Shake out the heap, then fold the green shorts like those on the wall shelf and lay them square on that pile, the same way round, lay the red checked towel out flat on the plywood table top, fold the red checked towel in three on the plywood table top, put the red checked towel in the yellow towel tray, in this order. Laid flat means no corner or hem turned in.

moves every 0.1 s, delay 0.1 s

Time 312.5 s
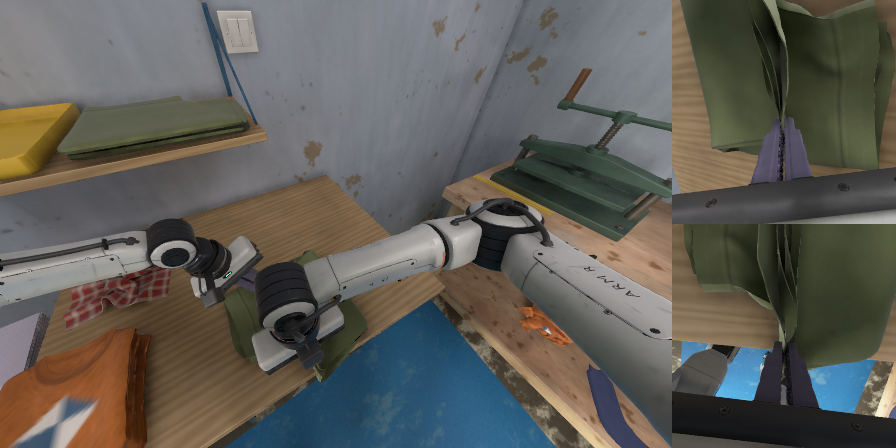C544 R488627282505600504586493550006e556557302 L458627321534590526427543446004e378549259 E494543

hold
hold
R498501498 L498501499
R496503497500500499512 L497501498500500500515
R494503496 L494500496
R493502494500500500527 L492498494500500500529
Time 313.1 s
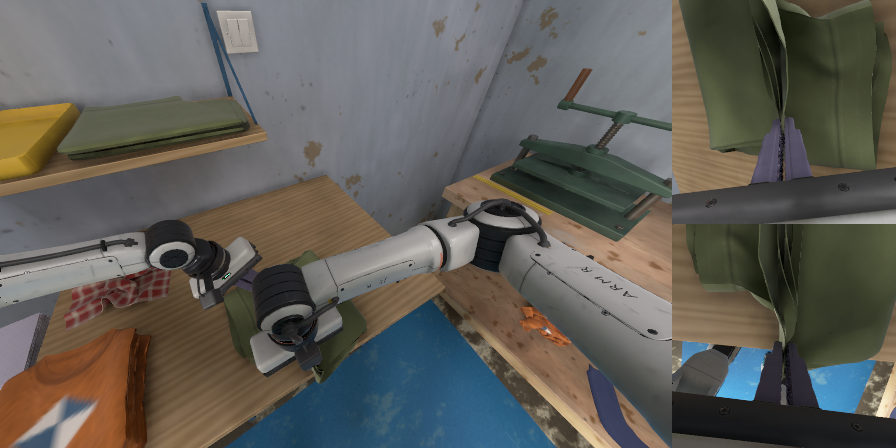C544 R487628281506600504586493550006e555558302 L458628321534591525427542446004e378549258 E494543

R492499493 L490494493
R490495493 L489491492500500500532
R491491493500500500503 L489489492
R493489495500501500506 L491487493500500501503
R497486498499503501500 L493485496498501503500
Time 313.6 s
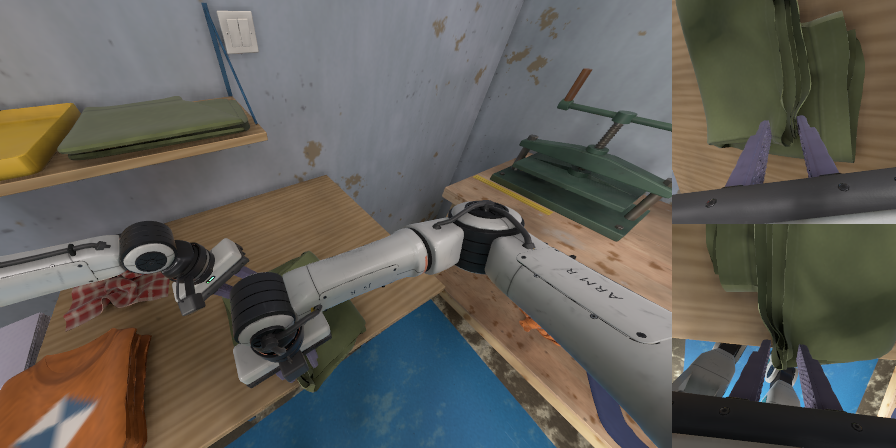C544 R483626278506600504586493550036e549558301 L453624317534591526427542446036e374547252 E494543

R501484501499506502503 L496485498496501505503
R504483503498507503500 L498486501495500506500
R505483504498507503500 L499486502495500506500
R505485503498507502500 L500487502496500506500
R504487503499506501503 L500489501497500505503
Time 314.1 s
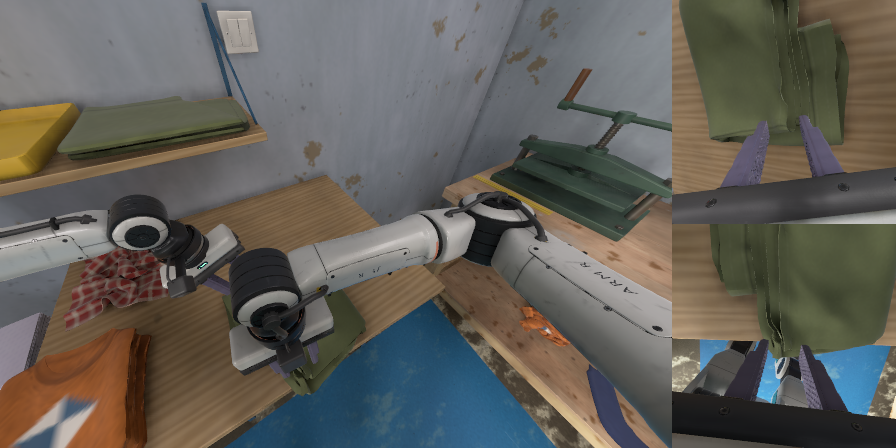C544 R483618278502600501591498541042e552555302 L450616316526595520424533444042e375542255 E494543

R503489503499504501500 L500491500497500503500
R502492502 L500493501498500502500
R502496501500501500500 L500497501e502494504
hold
hold
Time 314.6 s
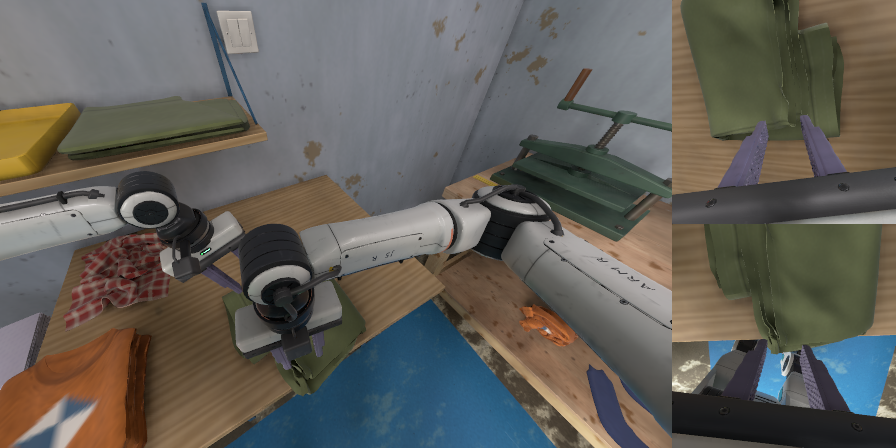C544 R485613279500600500594500535045e555553303 L450612317521597515422526443045e378539259 E494543

hold
R502501502500502500500 L500500500
R505501504500505500500 L501500501
R508500506500508500500 L501500502499500501500
R510500507500512500503 L502500502
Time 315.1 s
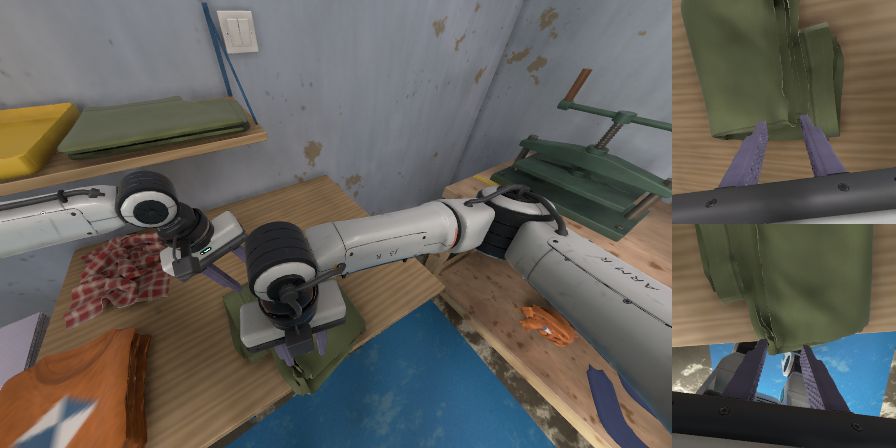C544 R486613280500600500595500530045e557553303 L450612317520597515422526443045e378539260 E494543

R512500509500515500500 L503500503499500501500
R513500510500517500500 L502500503499500501503
R514500511500518500500 L502499503
R515500511500519500500 L503499503500500501500
R515500511500518500500 L503500503499500502500
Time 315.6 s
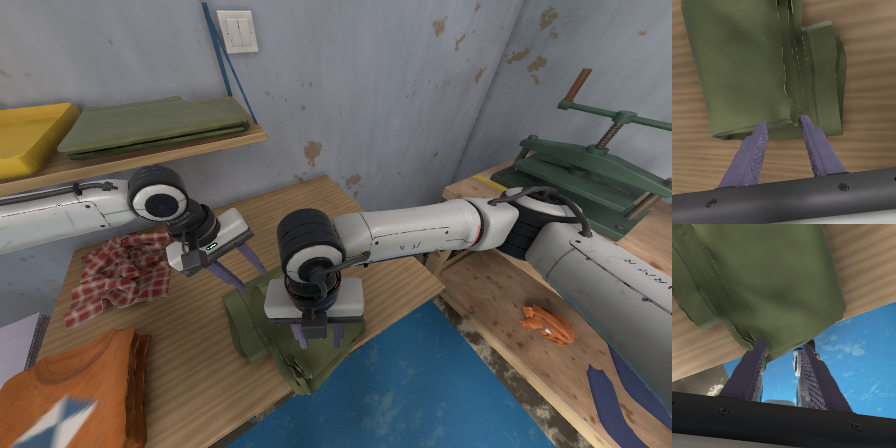C544 R493613286500600500600500500048e565553303 L451611319519597514421523443045e380538262 E494543

R515500511500518500500 L503501504
R514500510500518500500 L503500504499500501500
R513500509500518500503 L503500503499500501500
R512500508500518500500 L504500504
R511500507500518500500 L504501504500500501500
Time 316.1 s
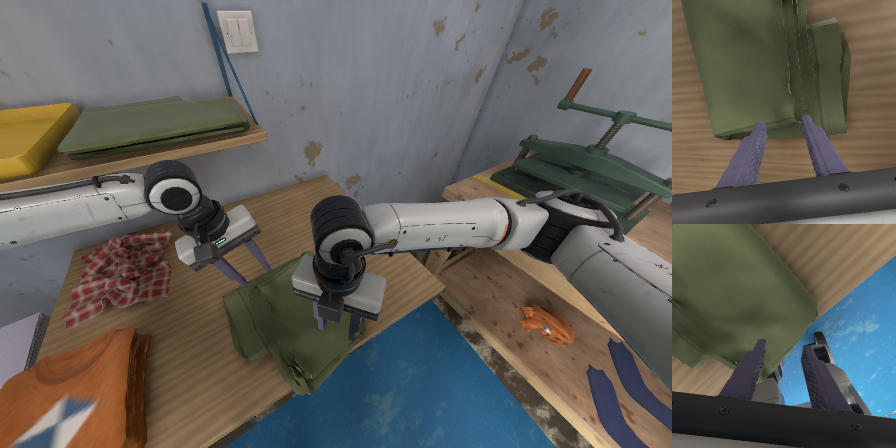C544 R501613291500600500594500465049e574554302 L453612321516598512421520442048e383538266 E494543

R511500506500518500500 L504501504499500501500
R511500506500518499500 L504500504499500501503
R510500506500518499500 L504500504500500501500
R510500506500518500500 L504500504500500501500
R510500506500518500500 L504501504499500501500
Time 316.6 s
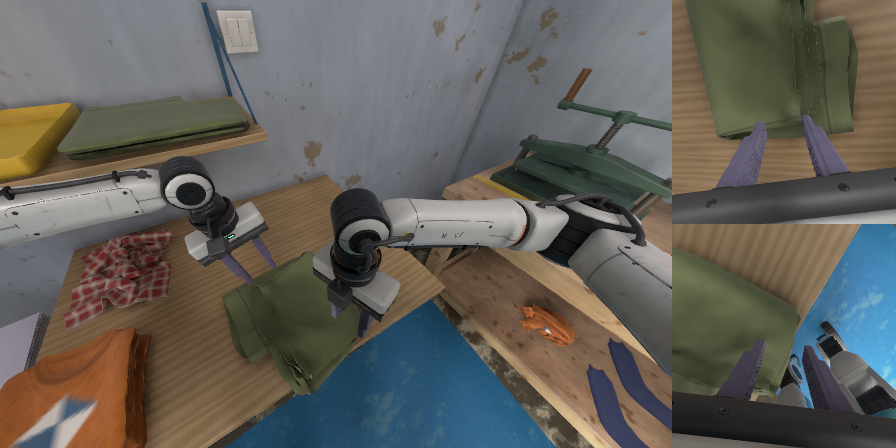C544 R507613295500600500576500436051e580554300 L455612323514598511421518442049e386538269 E494543

R510500506500518500503 L505501505499500501500
R511500506500518500500 L504501505
R511500506500518500500 L504500504500500501500
R510500506500518500500 L504500503499500501500
R510500506500518500500 L504500504499500501500
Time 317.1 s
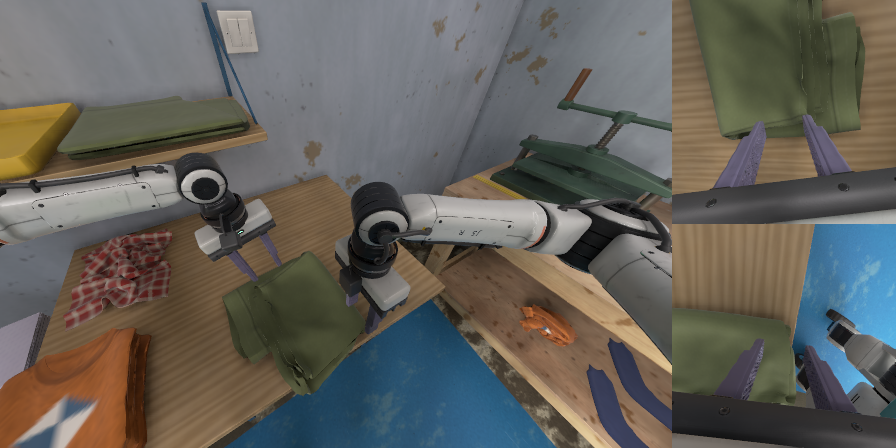C544 R512613298500600500550500413054e587555298 L458612325513599509420516442051e390538272 E494543

R510500506500518500500 L505501505500500501500
R508501505500518500500 L505501505500500501500
R506501504501517501500 L506501505499500502500
R504501503501517502500 L506501505499500502503
R504501503500518502500 L507502506499500502500
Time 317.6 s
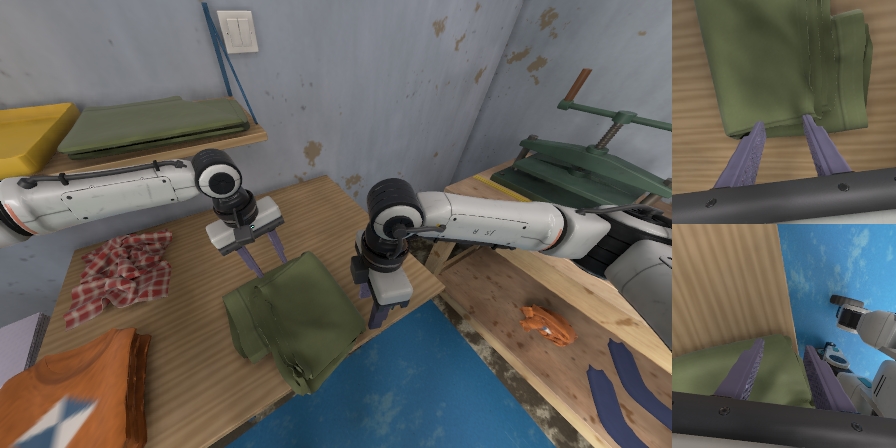C544 R517613301499600500518501402054e592556296 L461613328510599508420513442051e394538276 E494543

R503501502500518502500 L507502506
R502502502500518502500 L507502506499501501500
R502502502500518502503 L507501507499500501500
R502501502501518502500 L507501507499500502500
R502501502501518502500 L507502506499501502500
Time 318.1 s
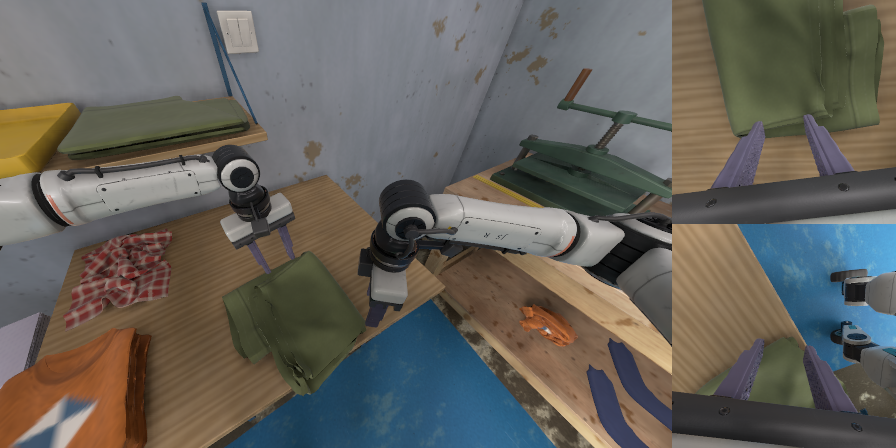C544 R518614302495600502483501401057e595557294 L464613331508600506419509441054e400538280 E494543

R502502502500518502500 L507502506499501502500
R502502503500517502500 L507502506499500501500
R502502503500517502500 L507502507499500501500
R501502502500518502500 L507502507499500502503
R500503502500518502500 L510503508499500502500
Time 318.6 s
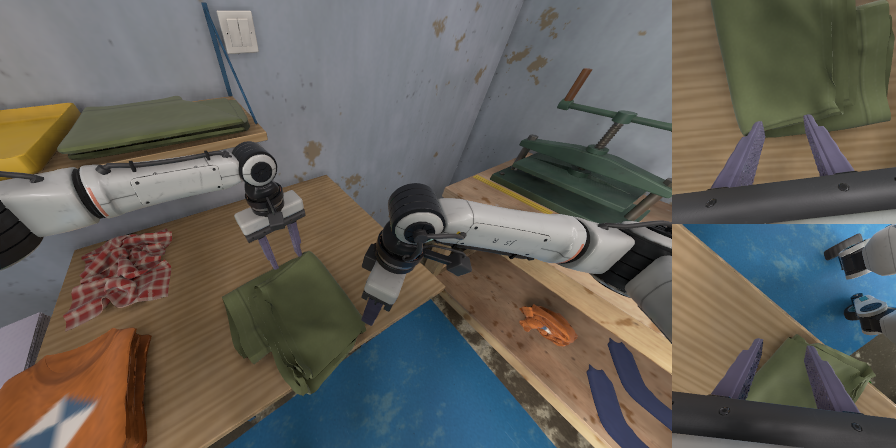C544 R519615304492600504451500413057e598559292 L468614335505600503419506442054e407539284 E494543

R498504503500518502500 L513505511499500502500
R494506503500517503500 L517506514498500503500
R491508501499516503500 L520507516497500505500
R490508501498514503500 L521508516497500505500e548502511
R490508501498512503500 L520508515497500504500
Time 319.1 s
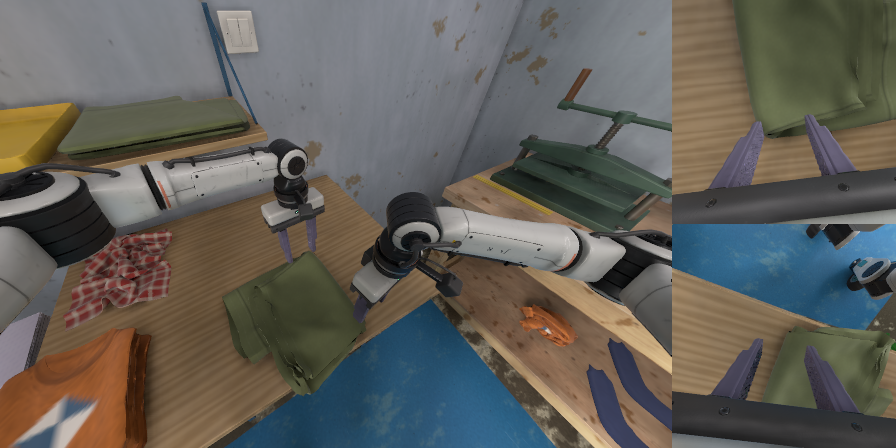C544 R516618304489599506426496433057e598562291 L477618342498600498419497442057e423541289 E494543

R492507501499508502500 L516507512499500503500
R494505501500505501500 L512505508500500502500
L506502505
hold
R499500500
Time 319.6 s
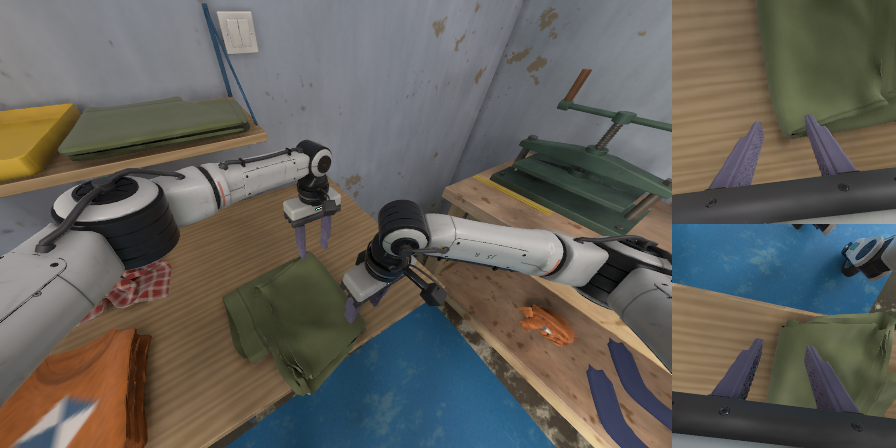C544 R513621305487599506419493442057e595565291 L483621347494600495419493442057e441543291 E494543

hold
R500500500
hold
L499500501
hold
hold
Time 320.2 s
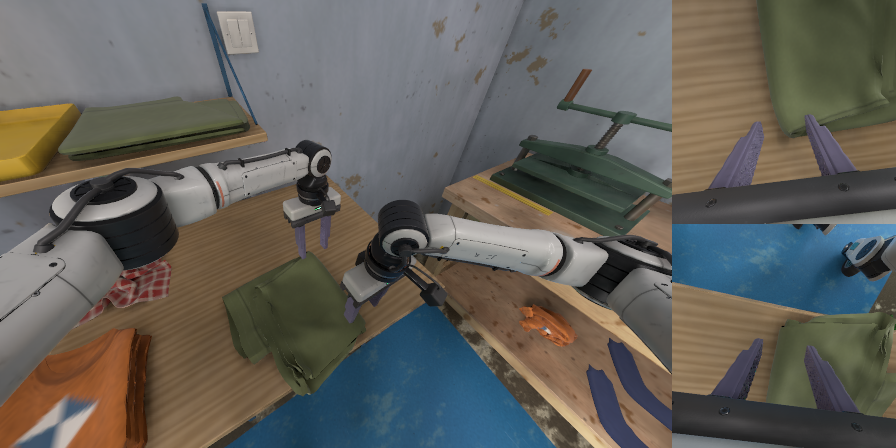C544 R513621305487599506419493442057e595565291 L483621347494600496419493442057e441543291 E494543

hold
R499503500500500501500 L501503499
R498505499500500502500 L501506497499500501500
R498508499500501503500 L502508495498500502500
R497509499500501504500 L502510494498501502500
R496511498500501505500 L502512493498501502500
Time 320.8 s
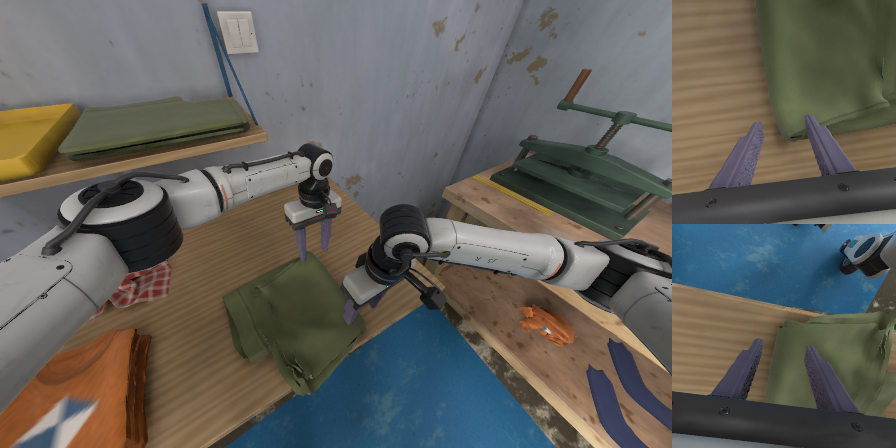C544 R512623305485599506419491442057e596566290 L483623346493600494419491442057e442544291 E494543

R496512499501501505500 L501513493498500503500
R497513499501500504500 L502513495
R498514499 L502514496
R499513499500500501500 L500513498
R499512500 L500512499
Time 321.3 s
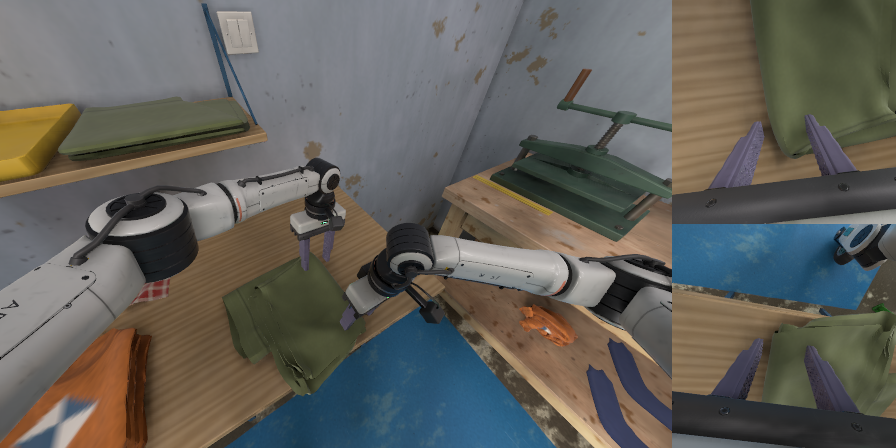C544 R510630304478597507419486443057e599570286 L484630343489599492419487443057e445548291 E494543

R500510500 L500510500
R500508500 L500508500
L500505500
R500503500
hold
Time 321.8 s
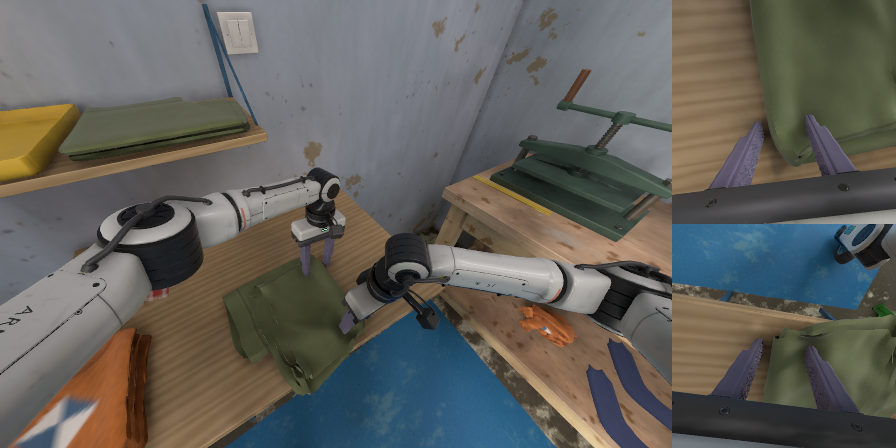C543 R510634304477597507419485443057e599572286 L484634343489599492419487443057e446551290 E494543

L500502500499500500500
hold
L500502500500500500500
hold
hold
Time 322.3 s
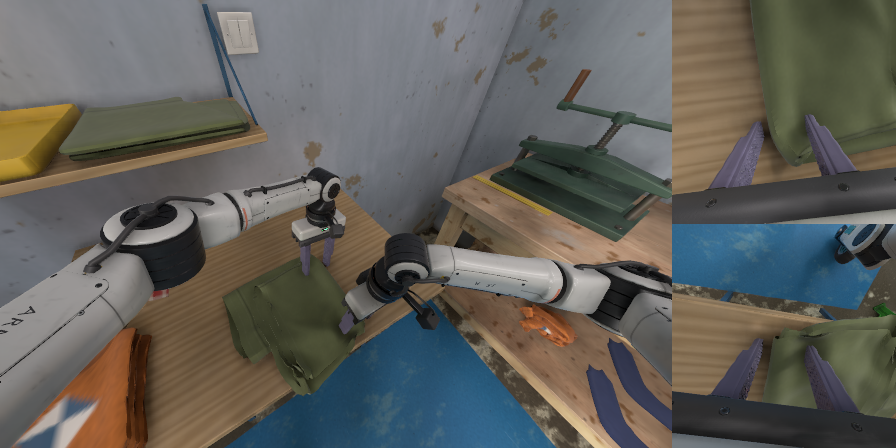C543 R510634304477597507419485443057e599572286 L484634343489599492419486443057e447551290 E494543

R500504500 L500503500
R500505500499500500491 L500505500500500500491
R499506499 L499505499
R498506498499500500483 L498505498499500500483
R497506498 L498504498
R496505497499500501474 L498504498500500499492
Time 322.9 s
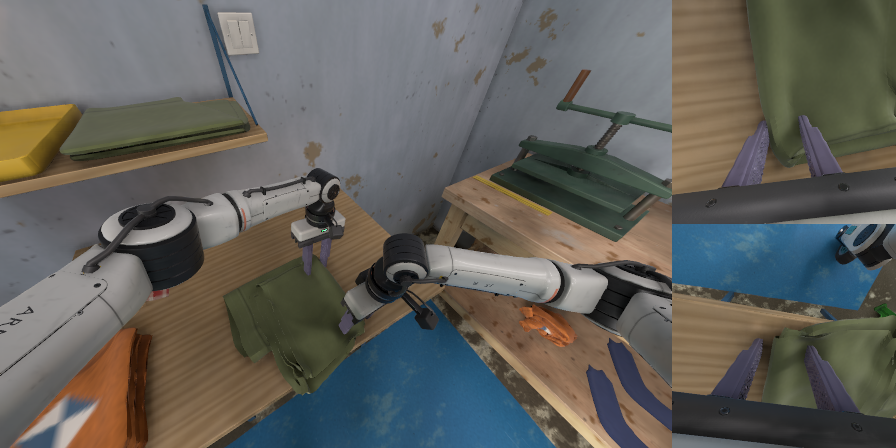C543 R510634304478597507419486443048e599572286 L484634342488599491419486443040e446551291 E494543

R496504496 L497504498
R496504497499500501492 L497505498500500499490
R496504497 L497505498
R498504498500500499491 L498506498500500500492
R497504497 L497506498
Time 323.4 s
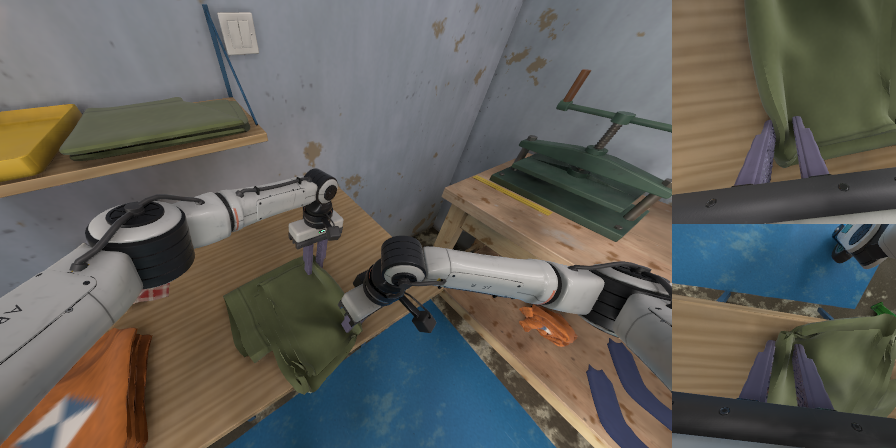C543 R508634303476597507419484443019e598573286 L483634341489599492419486443019e443551291 E494543

R497505497500500500491 L495506497499500500490
R497505497499500500500 L495506497
R497505497499500499494 L494507497499500500494
R496505496499500499494 L494507497499499500494
R497506496499499500495 L494508498500499500495
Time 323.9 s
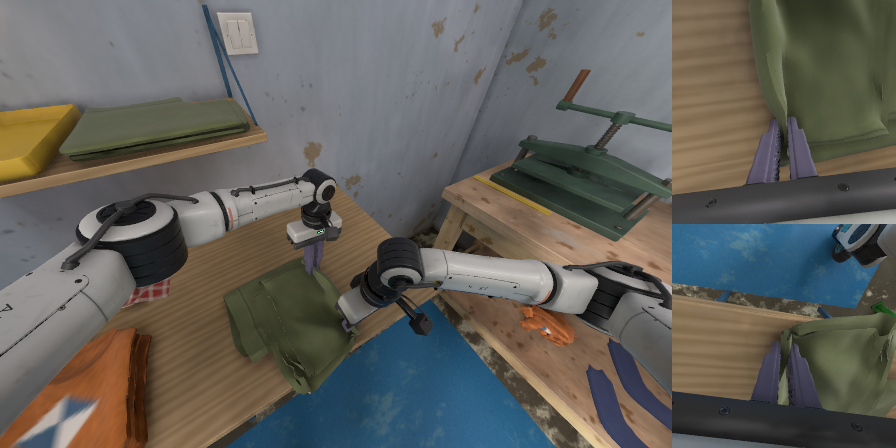C543 R507634302477597507419485443010e596573287 L482633340489599492419486443009e441550291 E494543

R498506497499499500495 L495508499500500500495
R499505498499500499495
L497508501
hold
hold
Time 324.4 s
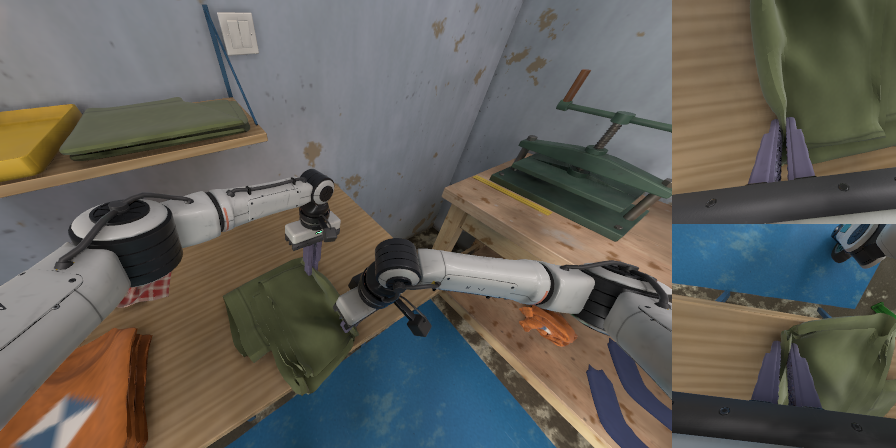C543 R506634302477597507419485443010e596574287 L481633340489599492419486443007e439550291 E494543

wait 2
R498502497 L496504500e496497500
R497497496 L494500498
R495491495500500499500 L491494497500500500500
R493486494501500499500 L490487495501500499500
R492481493502500498500 L490481494
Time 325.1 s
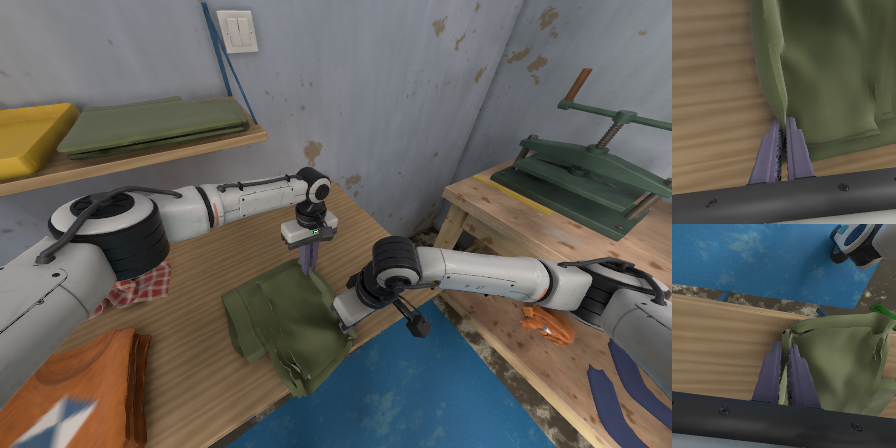C544 R505630300478597507419486443009e595573288 L479631338489599492419487443007e436548291 E494543

R492478493 L489478493501500499500
R491477493501499498500 L488477493501499499500
R490477493501498498500 L488477492501498499500
R491476493501498498500 L487477492500498498500e478484496
R491476493501498498500 L487476491500498498500
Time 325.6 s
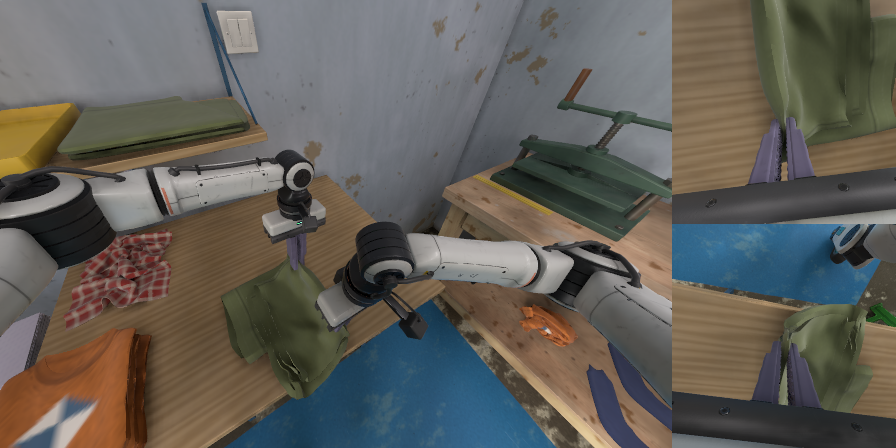C544 R500619296481598510419490442009e587570293 L473619334492600495419491442007e423541289 E494543

R491477493501498498500 L488476491501497499500
R493477494501497498500 L488476491501497499500
R495477495502495498500e487481511 L488476491502496498500
R496477495502494497500e488473512 L489476491502494497500
R496477495502494497500e490468511 L489477490502493497500
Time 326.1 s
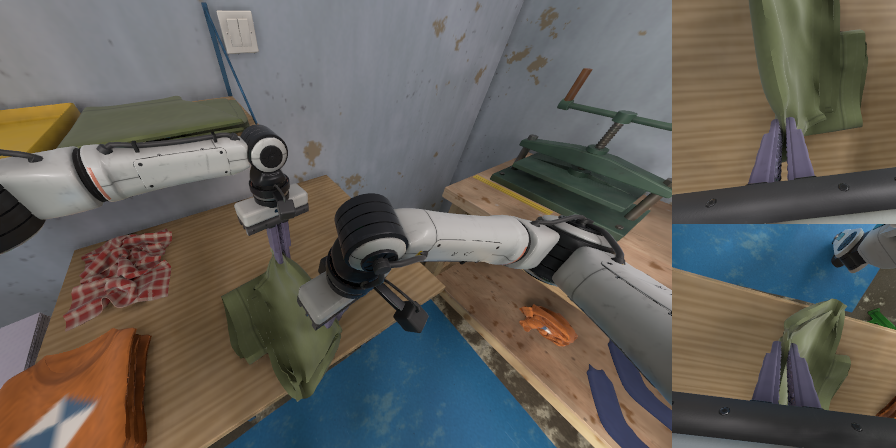C544 R496607293483598511422494437009e578562299 L467607329496600497422495437007e411534285 E494543

R497476497502494497500e492466509 L490476490502493498500
R498476497502493497500e493466507 L490476490502494498500
R499476497502493497500e495466505 L490476490502494498500
R500476498503493497500e496471504 L491476490502493497500
R501476500503492497500e495471502 L493475491503492496500e483491486
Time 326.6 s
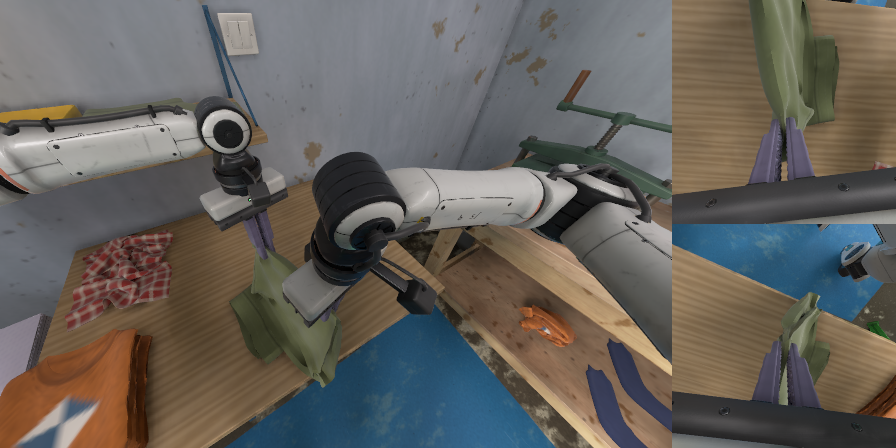C544 R495593291488598514431502427009e574545303 L461594323501600502431502428007e400528279 E494543

R503474502504491496500e496468500 L494475491504491496500e484489486
R504473504505490495500e497469499 L495473492505490495500
R505474506505490494500e498468497 L496474492505489495500
R506474507505490494500e500467495 L497474493505489495500
R506474507506489495500e502465492 L498474494505490495500
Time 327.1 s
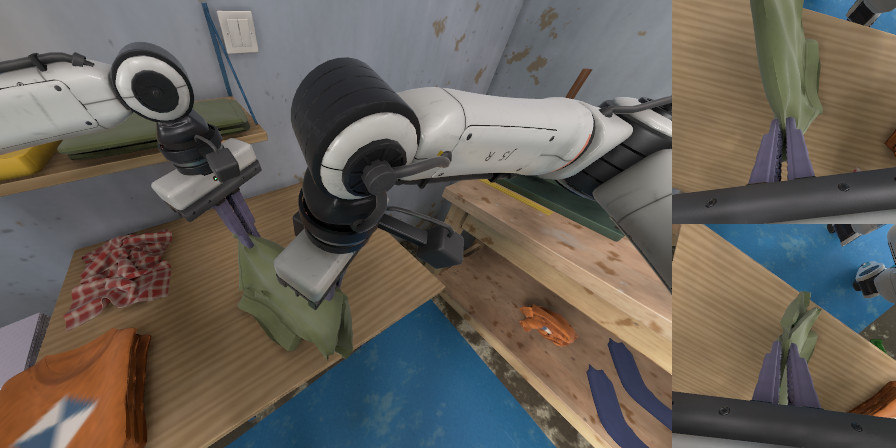C544 R497578293493598521446514417009e572527303 L458579319509599512446514417007e391522271 E494543

R506475507506490495500e503467491 L498474494505490494500
R505478506505491495500e502475492 L498477494505491495500
R504481505504492496500e502479492 L497481495504492496500
R504485505503494497500e503482493 L498485496503494497500
R503489503502497498500e503486494 L499489497501496498500
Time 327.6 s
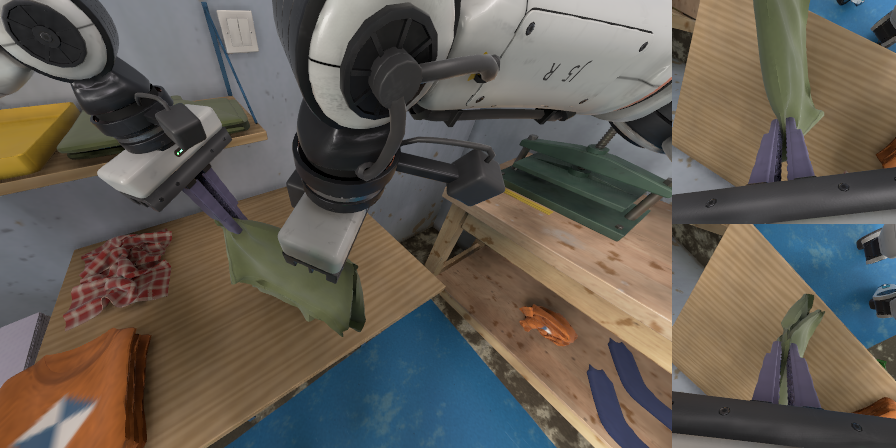C544 R500566296497596529462526411009e573511299 L457567315515596522462526411007e385518263 E494543

R502494501501498499500e501492496 L499494498
L499498500500500500500
R500500500
hold
hold
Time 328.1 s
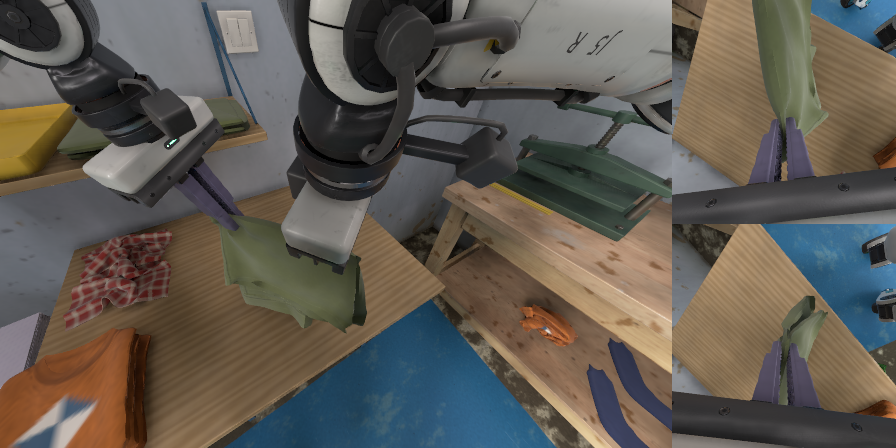C544 R500564297497595530465527410009e574508297 L457565315515596523465527411007e384517262 E494543

hold
hold
hold
hold
hold
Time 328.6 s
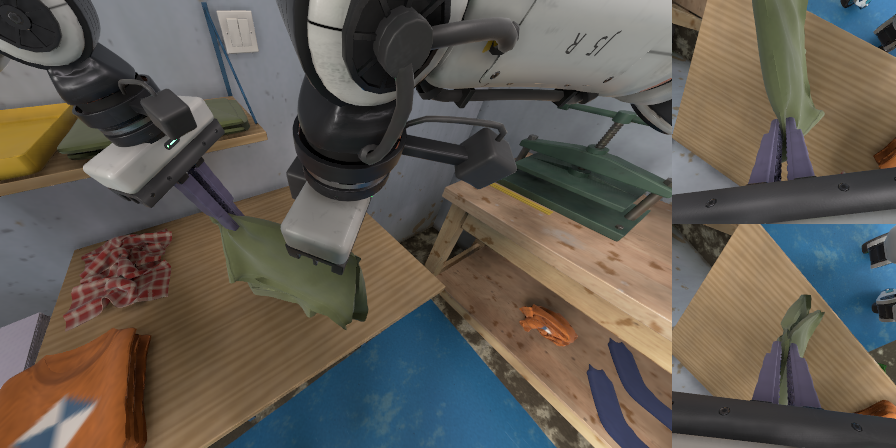C544 R500564297497595530465527410009e574508297 L457565315515596523464527411007e384517262 E494543

hold
hold
hold
hold
hold
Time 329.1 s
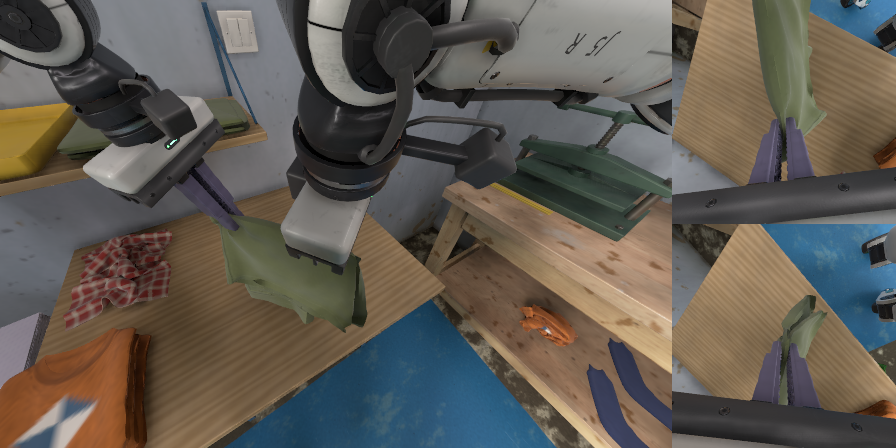C544 R500564297497595530465527410009e574508297 L457565315515596523464527411007e384517262 E494543

hold
hold
hold
hold
hold
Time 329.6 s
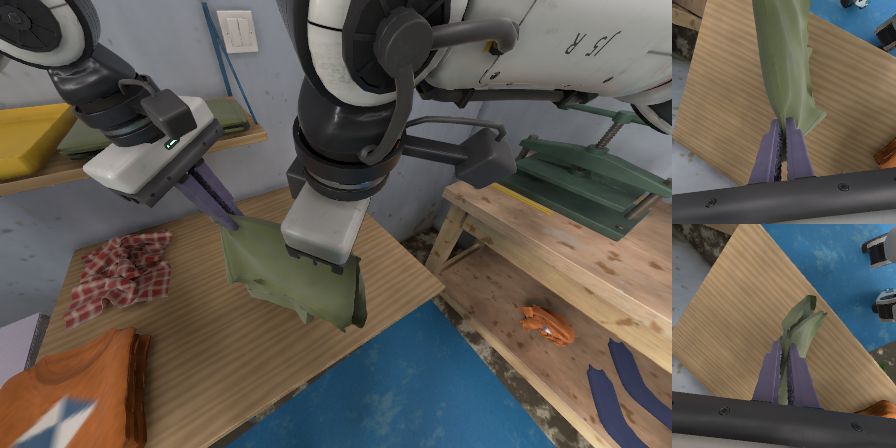C544 R500564297497595530465527410009e574508297 L457565315515596523464527411007e384517262 E494543

hold
hold
hold
hold
hold
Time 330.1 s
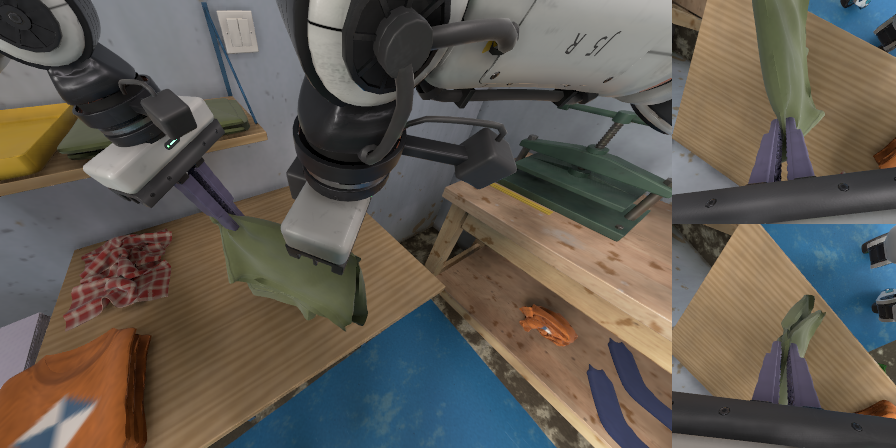C544 R500564297497595530465527410009e574508297 L457565315515596523464527411007e384517262 E494543

hold
hold
hold
hold
hold
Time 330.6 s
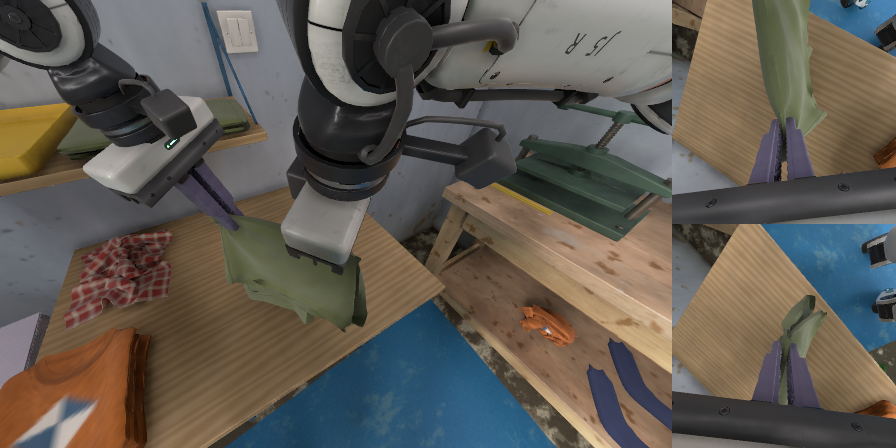C544 R500564297497595530465527410009e574508297 L457565315515596523464527411007e384517262 E494543

hold
hold
hold
hold
hold
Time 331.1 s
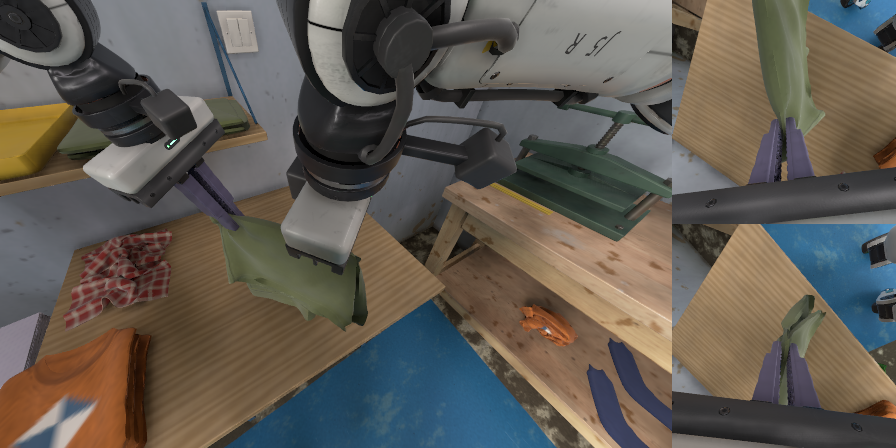C544 R500564297497595530465527410009e574508297 L457565315515596523464527411007e384517262 E494543

hold
hold
hold
hold
hold
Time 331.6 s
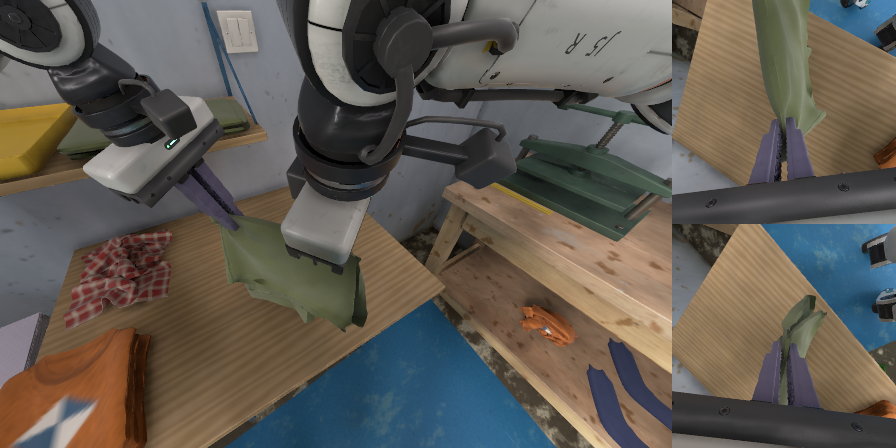C544 R500564297497595530465527410009e574508297 L457565315515596523464527411007e384517262 E494543

hold
hold
R502495504501499499500 L501495501502499499500
R503491508503499499500 L502490503503498499500
R505486512505497498500 L503485506505496498500
R506482515507495498500 L504482508507495498500
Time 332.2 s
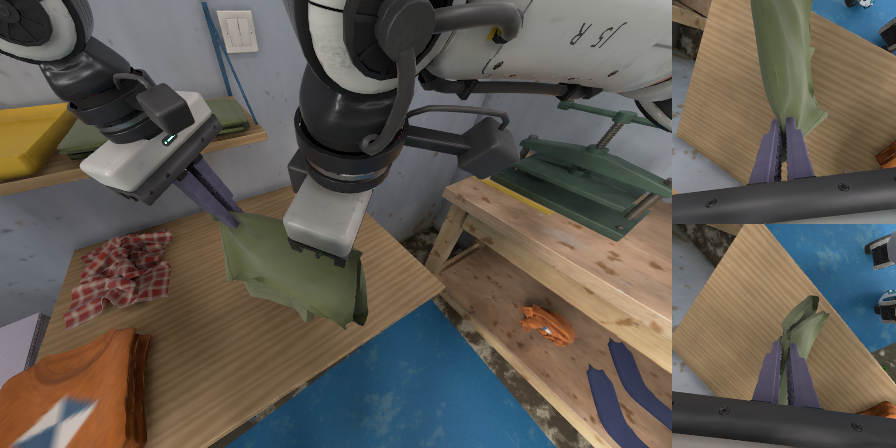C544 R501562299498595532466529411009e575507296 L457563316516595525466529411007e384517262 E494543

R507478519509494497500e510482489 L505478509509494497500
R508476522511493497500e511478485 L506474511510493496500
R508473523511493497500 L506472511511493496500
R509473523511493497500 L506472512511493496500
R508472524511493496500 L505472512511493496500
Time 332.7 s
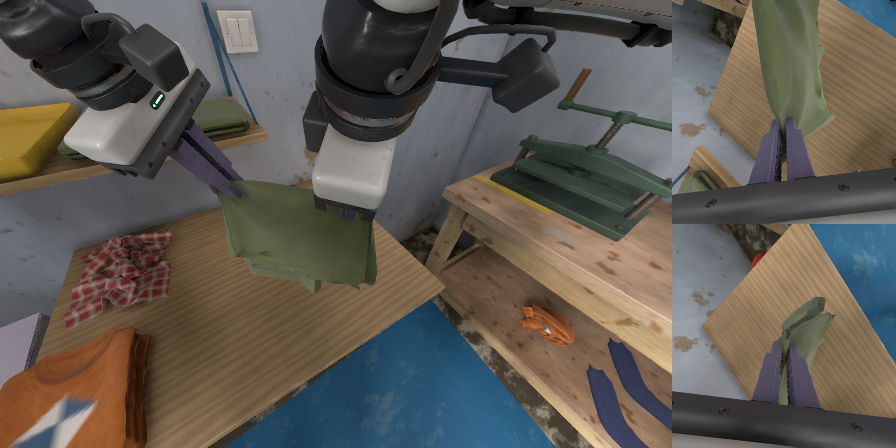C543 R504551310498588547478545414009e579500291 L460551321517589543478546414007e384513260 E494543

R507472523511493496500 L505471511511493496500e502489496
R506471522510494498500 L504470511511494497500e504487496
R505470521510494499500 L503469511510494498500e505487498
R504469520510494499500 L503469511509495498500e506488499
R503468519510495499500 L502469510510495498500
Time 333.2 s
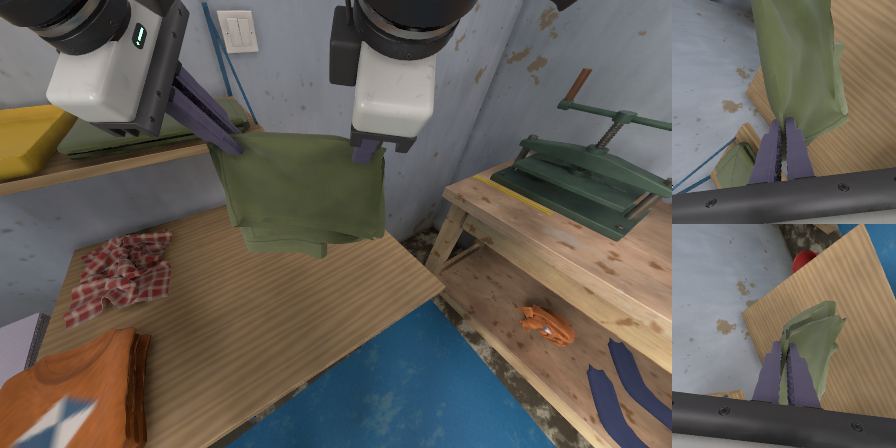C544 R508535322495578562490562422009e585497288 L462535327515578561491562422007e386507259 E494543

R502468518510495499500 L501468510510495499500
R502468518510495499500 L502467510510495499500
R503468518510495500500 L503467510510495499500
R503467518510495500500 L502467510510496499500
R502467517510495500500 L501467510510496499500
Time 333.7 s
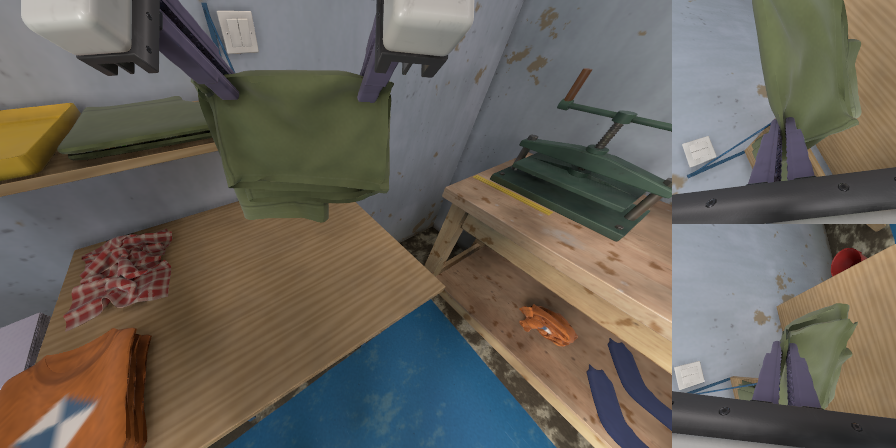C544 R509518332489566574499575433009e589495285 L463518333510566575499575434007e390500259 E494543

R500467516509496500500 L500467510509496499500e509487497
R501466515509497500500 L500466509509496500500
R500465513509497500500 L500466509509497500500
R500466512508498500500 L501466508508498500500
R500466512508498501500e499492494 L500465509508498500500
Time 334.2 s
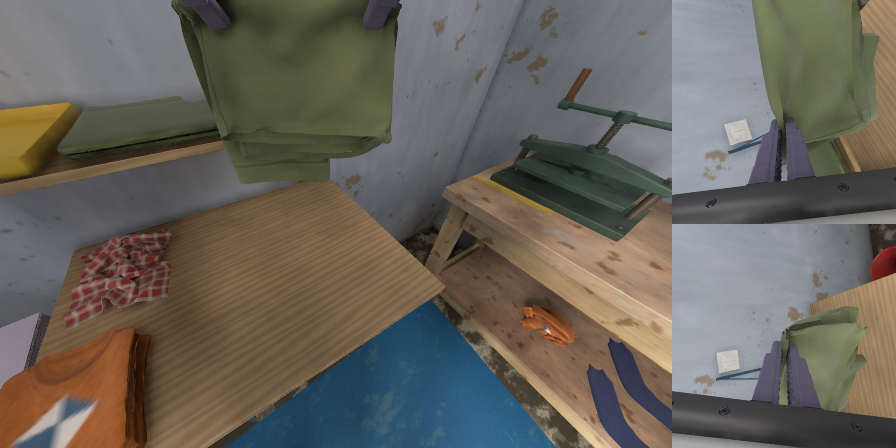C544 R510499341483553583503584446009e590493283 L464499338505553585504585447007e395494258 E494543

R500466512508498501500 L499466508508498501500
R500467511508498501500 L500467508508498501500
R500471510508498500500 L500470507508498500500
R500475509507498500500 L499475506507498500500
R500481506505499501500 L500480504505499500500e506492497
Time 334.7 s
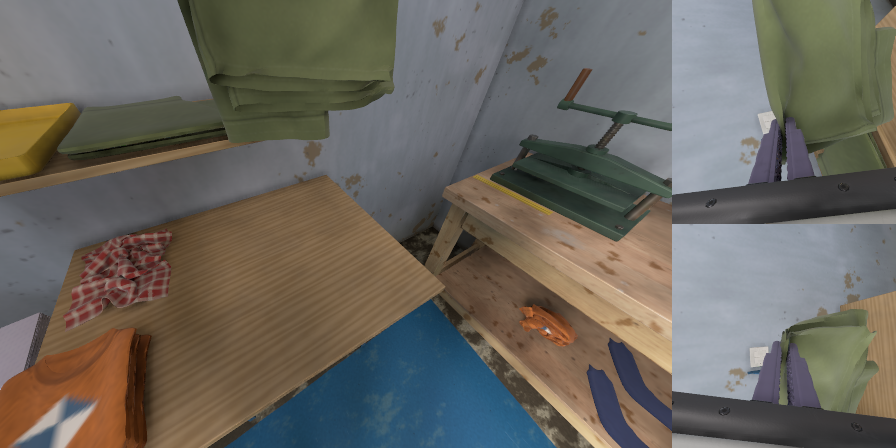C544 R510482347479541589504591458009e589490280 L464482343501541591504591459007e400489258 E494543

R500485504 L500485503503499500500
R500492502502500500500 L500492502
R500498501
hold
hold
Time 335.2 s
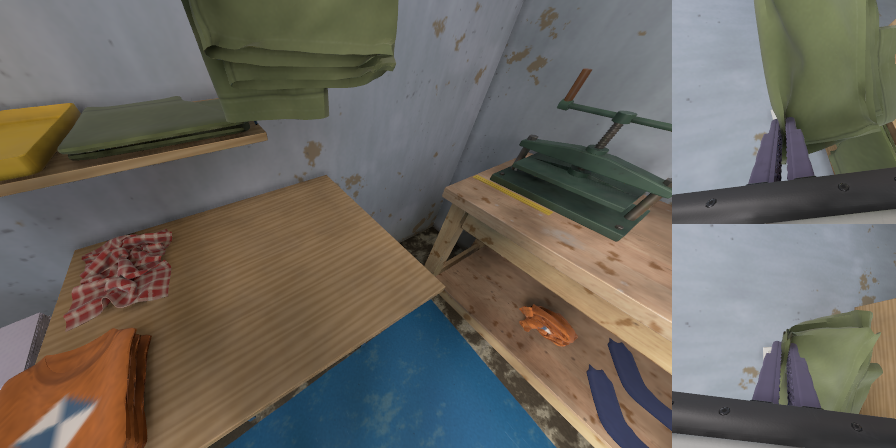C544 R509476349478537590504593463009e588489280 L464475344500537593505593463007e403487258 E494543

L500499499501500500500
hold
hold
hold
hold
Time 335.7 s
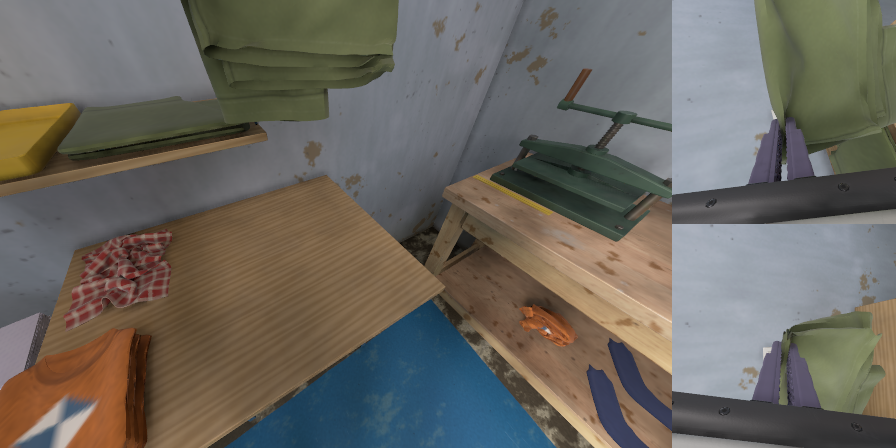C544 R509476349478537590504593463009e588489280 L464475344500537593505593463007e403487257 E494543

hold
hold
hold
hold
hold
